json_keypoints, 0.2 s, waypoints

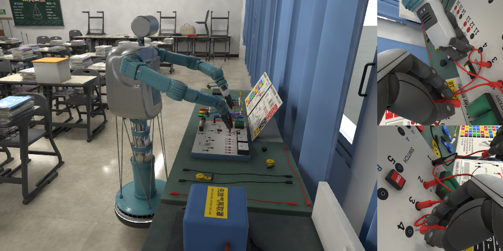R 600 -91 91, 33 -5 -94, 25 97 3, 5, tips 16 34 124, 23 53 125, 6 55 125. L 602 47 188, 44 12 -89, -27 96 0, 5, tips 15 -36 124, 24 -55 125, 6 -57 125. Base. Camera 553 -1674 759, -12 91 -39, 99 13 0
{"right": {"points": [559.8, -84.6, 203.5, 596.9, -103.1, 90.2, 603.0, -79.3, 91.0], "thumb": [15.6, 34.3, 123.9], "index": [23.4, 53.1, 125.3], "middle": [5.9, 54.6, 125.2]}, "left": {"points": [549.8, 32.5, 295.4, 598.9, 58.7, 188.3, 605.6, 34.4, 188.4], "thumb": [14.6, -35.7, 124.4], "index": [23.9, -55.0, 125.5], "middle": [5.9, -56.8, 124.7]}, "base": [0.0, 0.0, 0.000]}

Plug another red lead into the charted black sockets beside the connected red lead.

{"right": {"points": [559.9, -84.7, 199.9, 597.9, -101.0, 86.8, 602.9, -81.6, 87.5], "thumb": [16.3, 44.3, 120.8], "index": [22.1, 47.6, 123.3], "middle": [5.6, 48.5, 122.3]}, "left": {"points": [549.6, 32.4, 295.5, 599.3, 56.1, 188.4, 604.7, 36.8, 188.5], "thumb": [15.5, -42.2, 122.5], "index": [22.8, -50.9, 124.2], "middle": [5.8, -53.9, 123.4]}, "base": [-0.1, 0.2, 0.000]}
